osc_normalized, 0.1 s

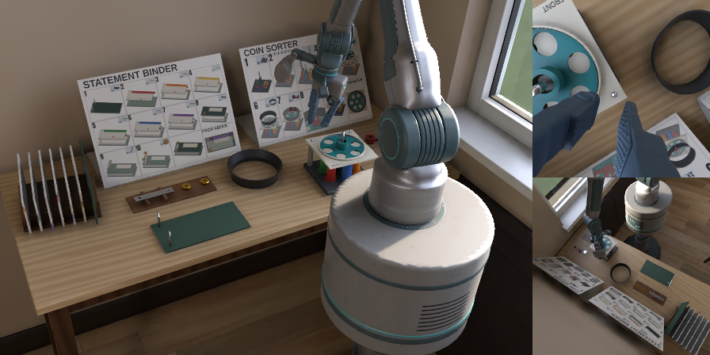R 514 -23 172, 10 10 -99, 69 71 14, 24. Base. Camera -826 689 1076, 74 -32 -59, -37 -93 3

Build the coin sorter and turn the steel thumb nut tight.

[0.043, 0.067, -0.031, 0.030, -0.023, 0.207, 0.47, 0.000, 0.000, 0.000]
